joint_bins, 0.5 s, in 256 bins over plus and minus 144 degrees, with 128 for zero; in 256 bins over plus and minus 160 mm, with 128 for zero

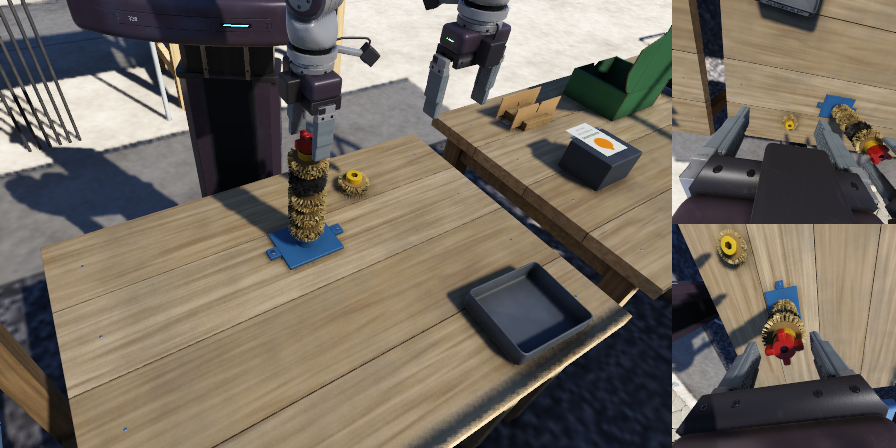R joints -57 45 15 83 0 37 119, 308 198 1010, 0 -1 -100, 88 48 0, 70. L joints 50 14 26 114 0 25 -21, 263 437 1063, 0 1 -100, 48 -88 -1, 94. Torso joints 841. Base. Camera 900 192 1414, -70 7 -71, 3 100 7

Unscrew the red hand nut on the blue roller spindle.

128 128 128 128 129 128 127 109 128 128 128 128 128 128 128 255 128 128 128 128
